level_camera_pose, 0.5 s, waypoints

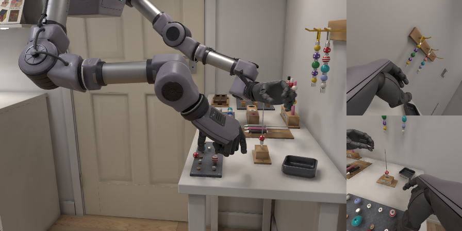R 110 281 739, 4 90 44, 97 7 -23, 59, tips 15 -2 124, 25 100 126, 5 43 74, -11 40 66, -27 38 59. L 297 196 917, -17 19 -97, -93 29 22, 21, tips 15 -29 125, 22 -65 126, 5 -65 125, -12 -65 122, -32 -65 109. Base. Camera 338, -1 25 97, 100 2 0
R528570435504590544597507477059t500500500i500500500m500500500r500500500l500500500 L574549479483519403407529522021t500500500i500500500m500500500r500500500l500500500 B500500500

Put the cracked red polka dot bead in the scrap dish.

R538569443507590543595507469030t500521500i498480500r500500499l500500498 L574549479483519403407529522020t500499500i500501500
